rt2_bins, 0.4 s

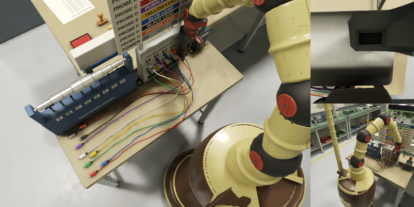R 581 -159 111, 4 0 -100, 2 -100 0, 19. Camera 146 345 986, 32 -25 -92, -58 -81 2

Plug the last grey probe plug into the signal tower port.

0 121 131 173 127 128 129 218
